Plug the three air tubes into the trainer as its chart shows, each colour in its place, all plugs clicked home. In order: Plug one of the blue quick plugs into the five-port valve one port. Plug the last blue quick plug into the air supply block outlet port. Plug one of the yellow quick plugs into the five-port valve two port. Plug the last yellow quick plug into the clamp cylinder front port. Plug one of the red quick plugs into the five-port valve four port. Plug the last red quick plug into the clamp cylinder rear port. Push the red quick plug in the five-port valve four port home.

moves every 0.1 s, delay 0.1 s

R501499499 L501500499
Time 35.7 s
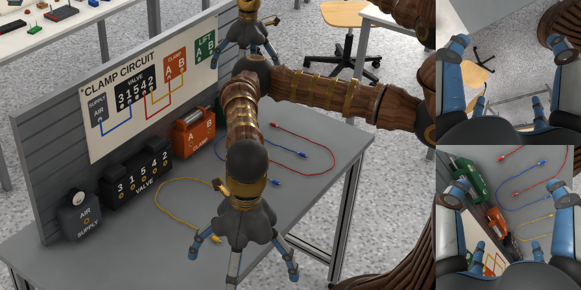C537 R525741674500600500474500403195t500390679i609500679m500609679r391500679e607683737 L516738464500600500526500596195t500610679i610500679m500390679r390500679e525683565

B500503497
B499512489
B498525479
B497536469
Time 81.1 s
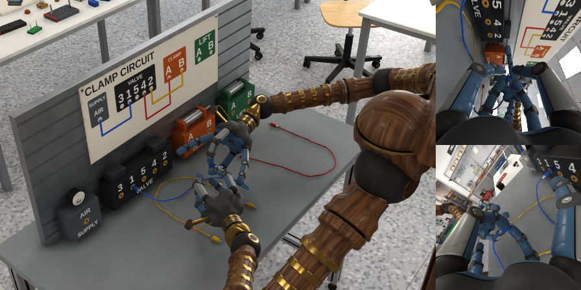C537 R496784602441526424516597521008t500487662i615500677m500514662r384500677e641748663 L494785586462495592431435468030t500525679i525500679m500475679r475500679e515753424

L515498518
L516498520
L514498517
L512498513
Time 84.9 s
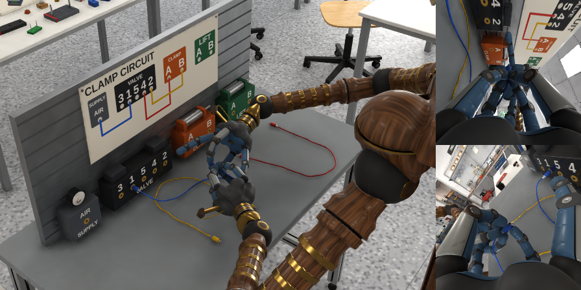C537 R496784602441526424516597521019t500481662i622500674m501520662r379500674e641748663 L502785597462495592431435468001t500508677i509500679m502487679r489501679e515759433

Ri516500489r483500488
R506496506i514500490r488500490
R516492518i511500492r493500494
R525489531r495500496
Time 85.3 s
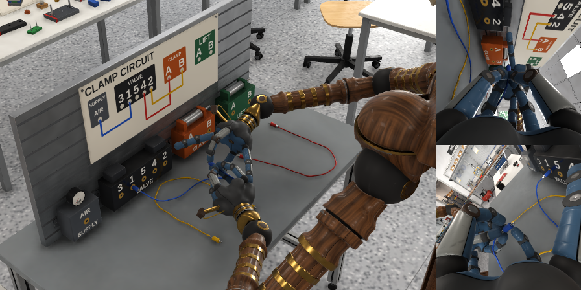C537 R497784603441526424516597521023t500479662i640500663m500522662r359500661e642748664 L502785597462495592431435468001t500508677i509500679m502487679r489501679e515759433

R531486539501499500500i502500498e526488511
R529486536507494498500i502500498e513472518 L494500495497500504500
R520489523516487495500e488453524 L482501485491499509500
R509493510521482493500i503500497e467441524 L469501476485497514500
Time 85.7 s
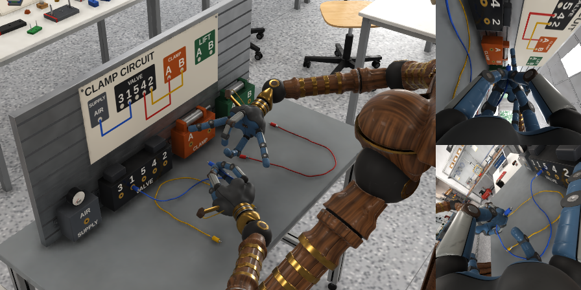C537 R510779619445533423516594529023t500479662i644500660m500522662r354500657e650736672 L500785596462497592434431471001t500508677i509500679m502487679r489501679e512754431

R502495500523481492500 L461502469481496517500
R499496496524481492500 L458502467479496519500
R500496496524481492500 L458501466479496520500
R501496497524482492500 L459501467479496520500
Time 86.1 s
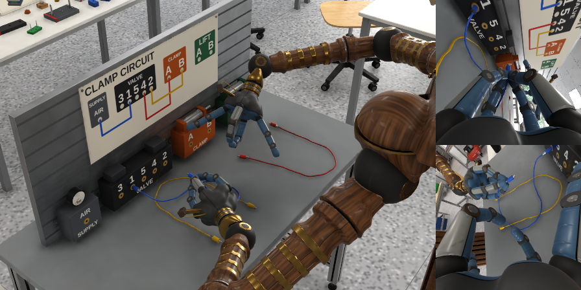C537 R512778620472564428513577563023t500479662i643500660m500522662r354500657e632711678 L482787582455512589457410491001t500508677i509499679m502487679r489501679e499731425

R501497496524482492500e450446491 L459502468478496520500
R501497497522483493500 L459503468478496520500
R501498497518486494500 L458503468479495520500
R501498498512491496500 L458502468479495520500e492472502
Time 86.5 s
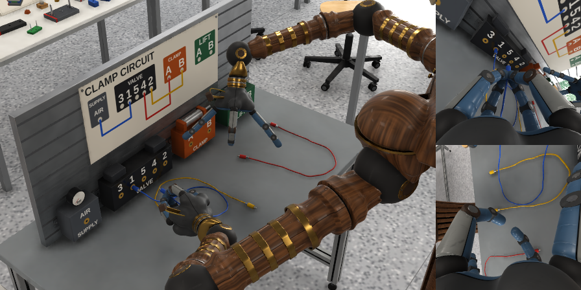C537 R513778620494584447502553585023t500479662i643500660m500522663r354500657e618694675 L466788569447523581482403516001t500508677i509499679m502487679r489501679e492714426

L459502469478495520500e501488492
L460503468478495519500e503495493
L460503469479495519500e505503492
L460506471481496519500e505509495
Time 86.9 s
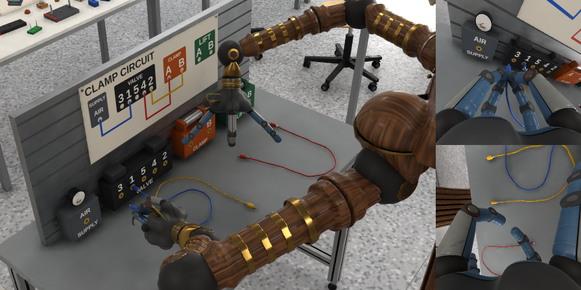C537 R513778620501590456497544590023t500479662i643500660m500522663r354500657e612689672 L446790555433530569509412547001t500508677i509499679m502487679r489501679e491705424

L462513476482496517500e505519499
L468519486487497512500e501522508
L480525498494498505500e500526512
L491521505e503527509
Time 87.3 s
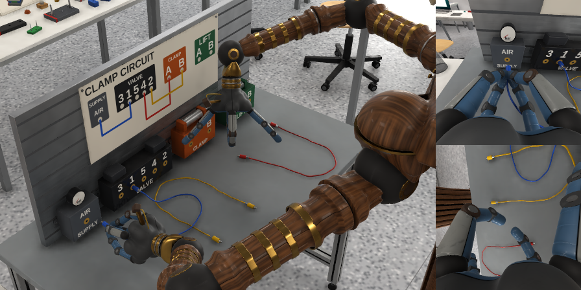C537 R513778619501590456497544590023t500479662i643500660m500522662r354500657e612689672 L427797544423528557526432569001t500508677i509499679m502487679r489501679e494714423

L499510504
hold
hold
hold
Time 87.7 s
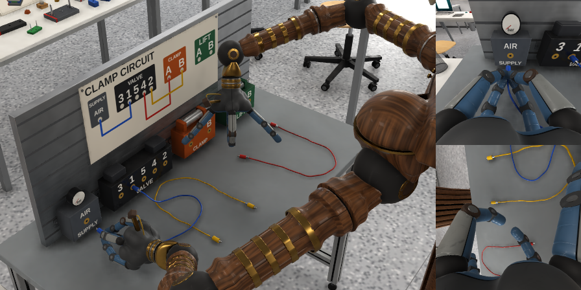C537 R513778620501590456497544590023t500479662i643500660m500522662r354500657e612689672 L426802545422528556525432569001t500508677i509499679m502487679r489501679e495718424

hold
L501499501500500501500
R502500500 L501498501
L501498501
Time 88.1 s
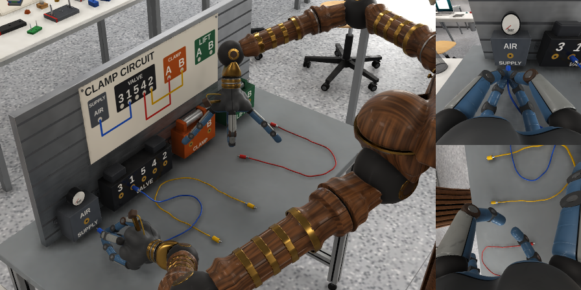C537 R513778620501590456497544590023t500479662i643500660m500522662r354500657e612689672 L426802545422528556526432569001t500508677i509499679m502487679r489501679e495718424

R502500500
hold
hold
R500501495501493500500 L495498505497501496500
R499503489503487501500 L490497511494502492500
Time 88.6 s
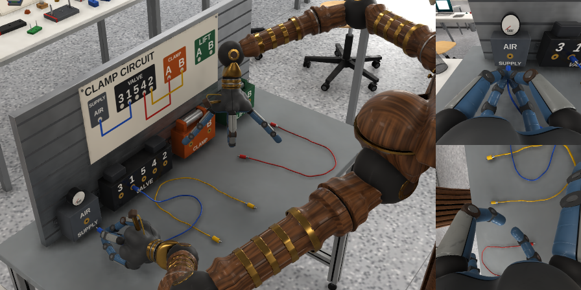C537 R513778619502590456496544590023t500479662i643500660m500522663r354500657e612689672 L426802546422529556525433569001t500508677i509499679m502487679r489501679e495718424

R498504485503484501500 L487496513493502491500
R498504486503483501500e474501485 L488496512493502492500
R498504485503483501500e474500484 L491496510496501495500
R499503485504483501500e476499484 L493496507
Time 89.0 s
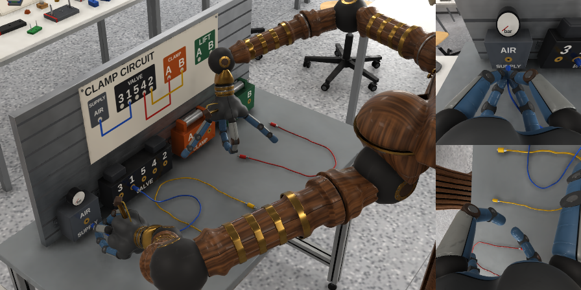C537 R511781613512592462470540587023t500479662i643500660m500522662r354500657e601689666 L419801552429543555520437575001t500508677i509499679m502487679r489501679e486704434

R499504484504483501500 L495498505499500499500
R499504485503483502500 L496499504
R499505485503483502500 L496499505
R499504485503483502500 L496498505
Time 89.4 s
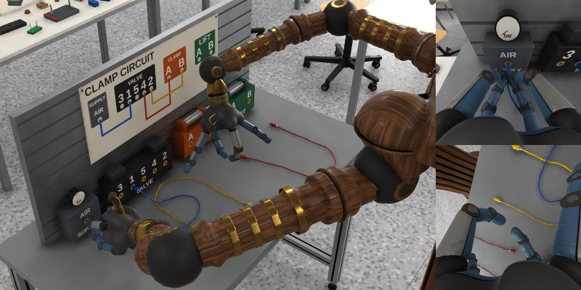C537 R511783606519594471447534577023t500479662i643500660m500522662r354500657e593690660 L417801553429544555519437575001t500508677i509499679m502487679r489501679e485702437

R499504485503483502500e481500484 L495498505
R498505486503483502500e482499484 L494498505
R498504485502483503500e483501485 L493499506i491501495m498509495r509499495
R498504485502483503500e485503486 L492499507t500496498i490501494m498511494r510499494
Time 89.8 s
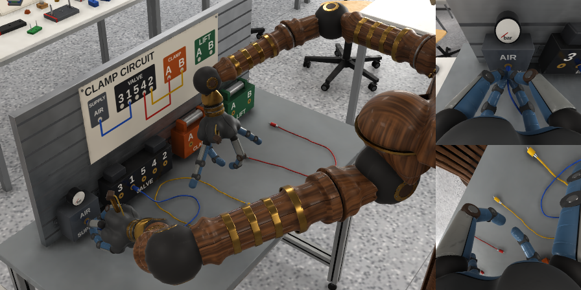C537 R510785599522595480427530562023t500479662i643500660m500522663r354500657e586689654 L415801554429545555518437575001t500507677i509498679m501487679r488501679e484702438

R498505486502483503500e486500486 Lt500495498i489502494m499512494r512499494
R499505486502483503500 Lt500495497i488501493m499513493r513499493
R499504486502483503500 L498499502t500494497i487501492m499514492r514499492
R499505485501483503500 L501499500t500494496i486501491m499515491r515499491
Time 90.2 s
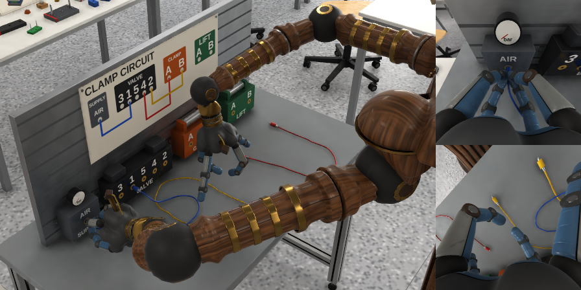C537 R509787594522597488414525544023t500479662i643500660m500522662r354500657e582689651 L415801555429545555518437576000t500506677i508499678m501487679r488501679e484702439

R499505485501483503500 L504499499t500493496i484501491m499516491r516499491
R499504485501483503500 L506499498t500494496i485501491
R500503485501483503500e490498488 L505499498t500498498i491501495m499509495r509499495
R500503485501483504500 Lt500498499i492501496m499508496r508499496
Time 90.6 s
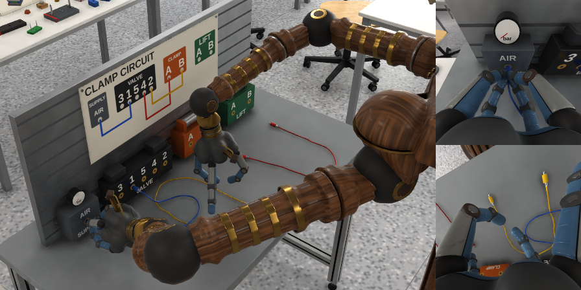C537 R507790588521598495404521519023t500479662i643500660m500522663r354500657e578690646 L415801555429544555519437575000t500507677i509499679m502488679r489501679e484702438

R500503485500483504500
R500504485500483503500 Li492501495
R499504485500483504500
R500504485500483504500e493503491
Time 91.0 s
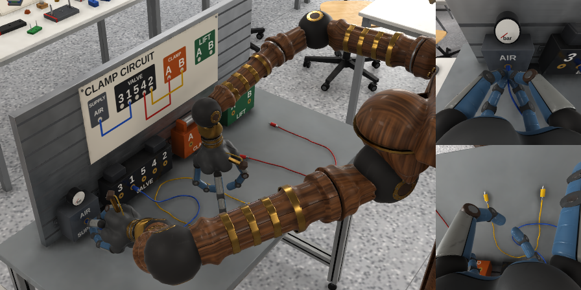C537 R506792582516599501402516493023t500479662i643500660m500522663r354500657e575690642 L415801554429544555519437575000t500508678i508499679m502488679r489502679e484702438

R500504486500483503500e492501490
R499504486499483503500e493502490
R499504485498483503500
R500504486499484504500
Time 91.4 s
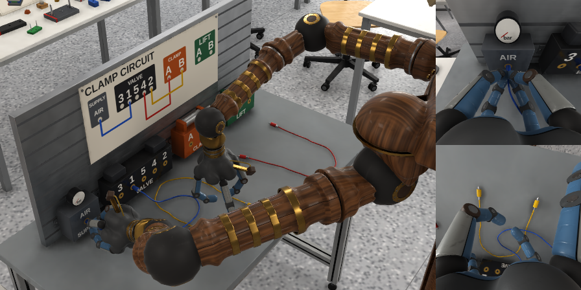C537 R505794575511599503406511467023t500479662i643500660m500522663r354500657e572690639 L415801554429544555519437575000t500508678i508499678m502488679r489502679e484702438

R501506486499484504500 L504500499
R499503486498483503500
R500504485498483503500e496504494
R500505485498483503500e496503494
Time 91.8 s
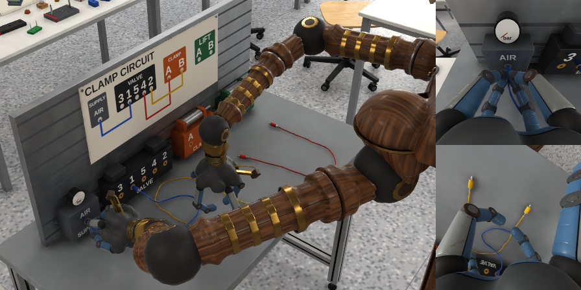C537 R504797569506600503418506444023t500479662i643500660m500522663r354500657e571692637 L416801554429544555519437575000t500508678i508499678m502488679r489502679e484702438

R499505486498483503500
R499506487498484503500
R500513489498487502500
R501517492499491502500
